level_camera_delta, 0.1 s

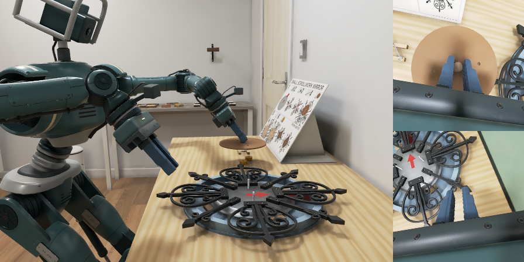R -59 203 636, 64 77 -9, -15 0 -99, 15. L 149 252 1080, 59 81 -4, -7 0 -100, 17. Base. Camera 1148, -1 20 98, 100 3 0

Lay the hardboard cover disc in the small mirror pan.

R500500501500500500500 L500500501500500500483 B501486482
